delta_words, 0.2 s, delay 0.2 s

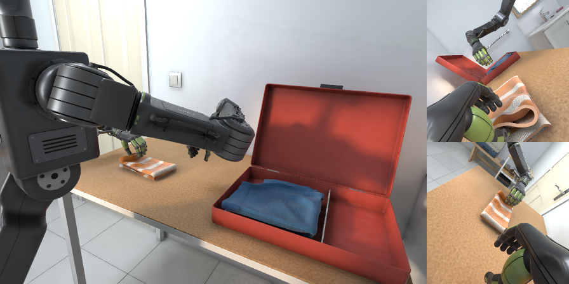R -41 368 895, 0 100 0, -85 0 53, 48, tips 15 16 124, 21 78 125, 4 79 125, -13 79 122, -27 81 110. L -346 456 1084, 42 87 -26, -74 50 45, 38, tips 15 -21 125, 21 -73 125, 4 -73 125, -13 -74 122, -28 -76 110. Base. Camera 501, 1 33 95, 100 -4 0

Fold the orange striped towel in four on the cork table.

R right 0 open 1t500500500i500500500m500500500r500500500l500500500 L right 1 up 1 near 1 tipaway 0 open 4t500502500i500498500m500498500r500499500l500499500 B500500500
